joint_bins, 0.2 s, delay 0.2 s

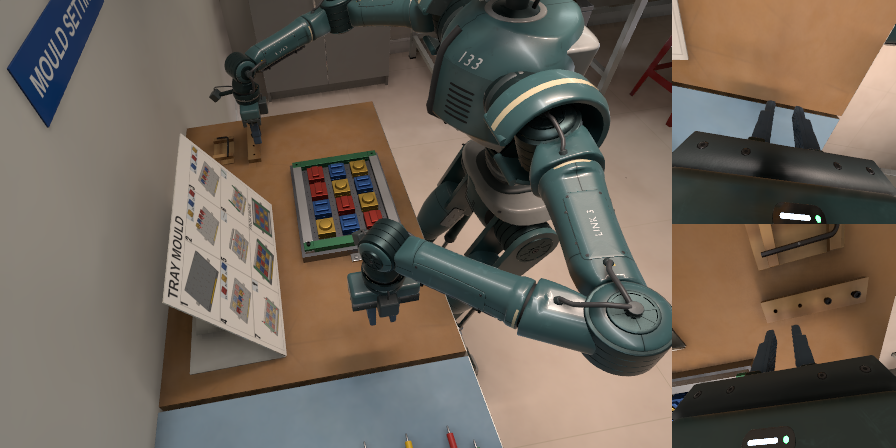R joints 74 44 -83 74 -100 82 29, 545 -297 69, 0 0 -100, 1 -100 0, 22. L joints 68 83 -79 127 -99 83 -45, 329 340 118, 0 0 -100, -100 -1 0, 26. Torso joints 429. Base. Camera 426 718 832, -5 -65 -76, -99 15 -6

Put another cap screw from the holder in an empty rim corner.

127 129 129 114 129 126 114 52 128 128 128 128 128 128 128 60 128 128 128 128
